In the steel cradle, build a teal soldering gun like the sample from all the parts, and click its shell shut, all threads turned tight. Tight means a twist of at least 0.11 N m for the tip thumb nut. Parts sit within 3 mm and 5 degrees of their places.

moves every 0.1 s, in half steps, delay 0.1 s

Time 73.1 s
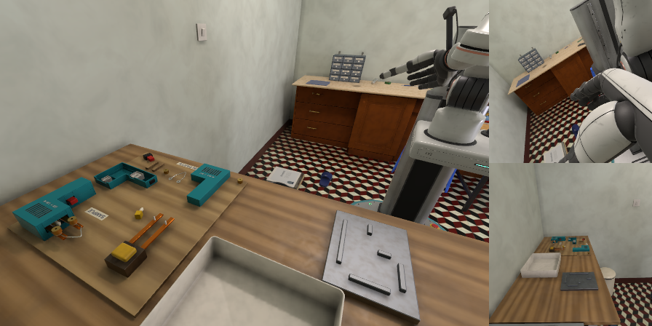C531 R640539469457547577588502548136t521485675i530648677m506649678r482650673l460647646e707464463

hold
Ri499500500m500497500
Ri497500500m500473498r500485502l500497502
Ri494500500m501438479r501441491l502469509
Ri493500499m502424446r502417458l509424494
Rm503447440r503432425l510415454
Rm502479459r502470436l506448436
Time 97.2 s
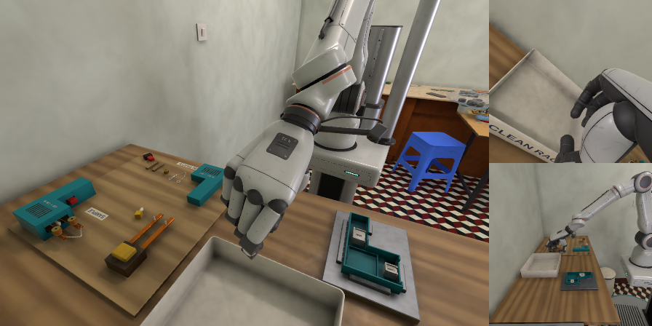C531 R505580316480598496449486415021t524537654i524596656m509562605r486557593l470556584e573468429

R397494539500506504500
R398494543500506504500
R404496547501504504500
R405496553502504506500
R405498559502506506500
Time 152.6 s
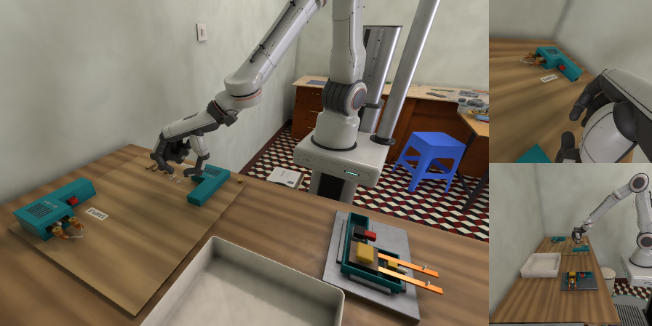C531 R454592384483598489401484503010t524544655i525589657m509561605r486557594l469556584e565468437

R444522585508494488500
R457522572507494489500
R467522560505496492500
R477520541504496494500
R486520526502498495500
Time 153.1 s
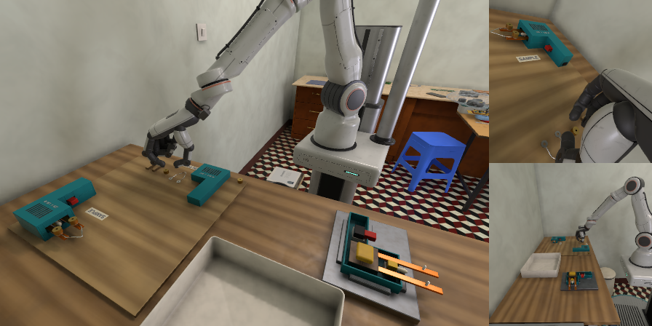C531 R442599403494600494400494497010t524544655i525589657m509561605r486557594l469556584e555471440

R494512513
hold
hold
hold
hold
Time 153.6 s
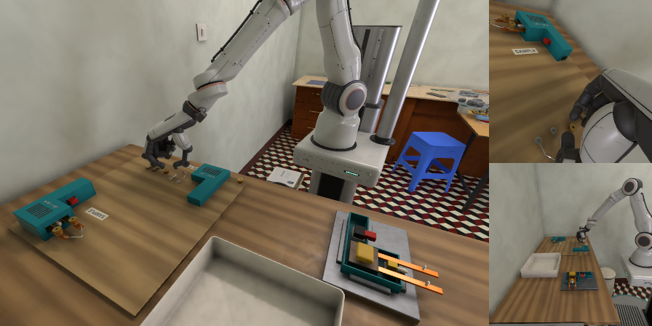C531 R441601406496600494400496496010t524544655i525589657m509561605r486557594l469556584e552472441

R500498500
hold
R502502499
R503506497
R503508497
R501508497
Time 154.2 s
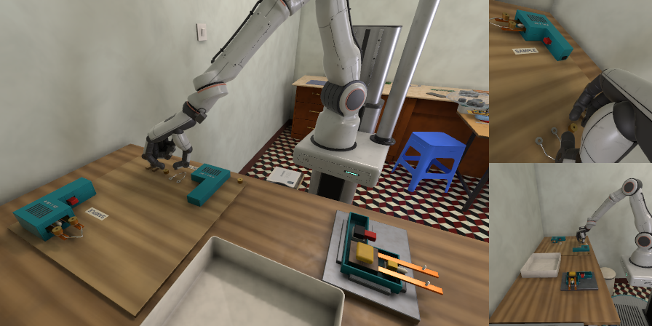C531 R441602405496600494400496496010t524544655i525589657m509561605r486557594l469556584e551472440

R501508497
R503508497
R503506497
R503506497
R500506496
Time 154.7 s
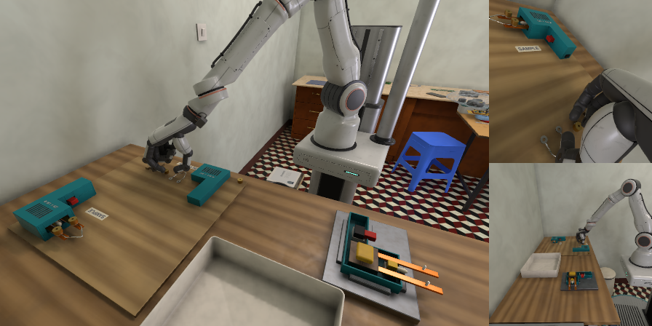C531 R441605404496600495400496496010t524544655i525589657m509561605r486557594l469556584e550473439

R500508496
R501506497
R503506497
R502504495
R502504495
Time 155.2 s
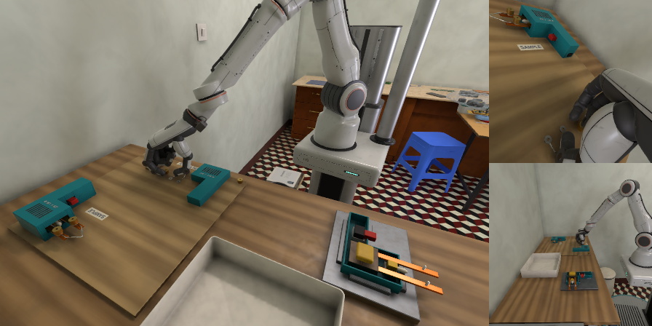C531 R441607403496600495400496496010t524544655i525589657m509561605r486557594l469556584e548474439

R502502495
R502502495
R501504497
R500506500
R501506502
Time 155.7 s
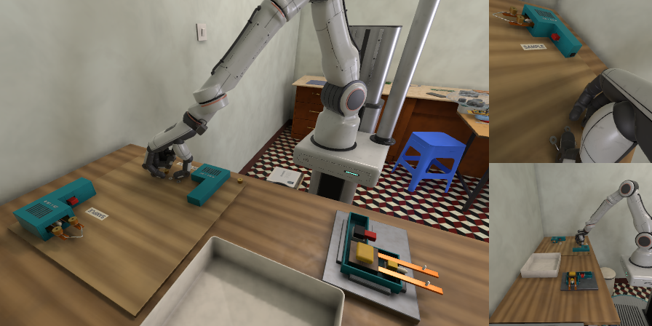C531 R441609402496600495400496496010t524544655i525589657m509561605r486557594l469556584e547475438

R503506501
R503498501
hold
hold
hold
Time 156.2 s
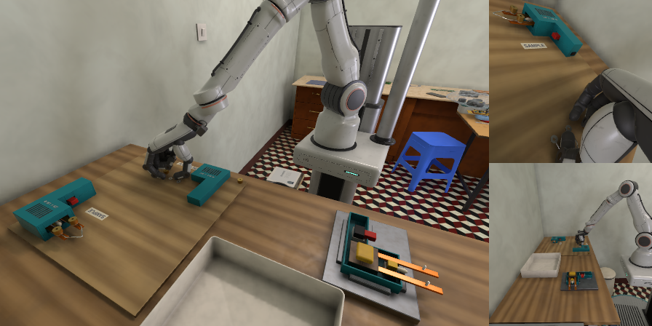C531 R441609402496600495400496496010t525544655i525589657m509561605r486557594l469556584e547475438

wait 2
Rt500505500i501495500
R500500500
Ri500495500
Rt500502500i500495500
Rt500502500i500495500
Rt500502500i501495500
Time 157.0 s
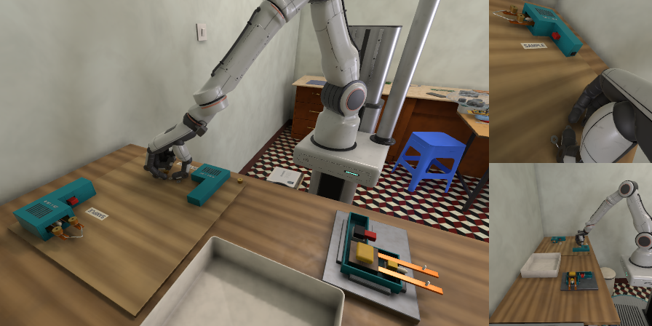C531 R441609402496600495400496496002t525549654i525583657m509561605r486557594l469556584e547475438

Rt500503500i501495500
R503500501t500504500i501495500
Rt500504500i500495500
Rt500500499i500498499r500500499
Rt500503498i500496497m500500497r500500496l501500497
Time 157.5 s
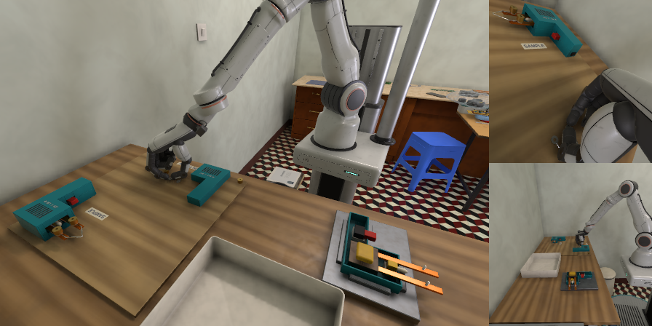C531 R441609402496600494400495496000t524552655i526578658m509561605r486557594l469556584e547475438

Rm500499495l501501496
Rt501505498i501496498r500500496
Rm500500495r500500496l501501496
R500500500
R494498489m500500496r500500496l500501497
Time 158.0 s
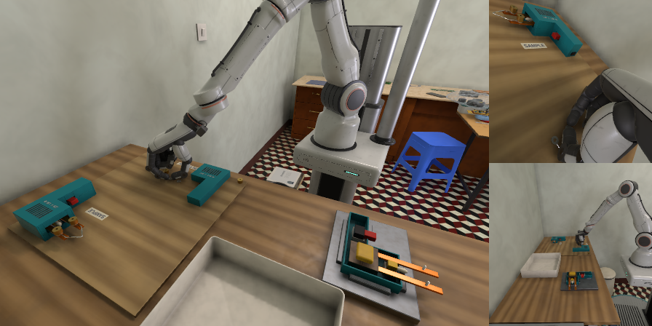C531 R441609402496600494400496496000t524551654i527578657m509561598r486557588l470557579e547475438

R487496477m500500496r499501496l500501497
R484496468t500504499m500501496l500501497
R482496464t500503499i500497499m500502498r499502498l500500499
R484496468m500501501r500501500l500499501
R487498477r500501501l501499502
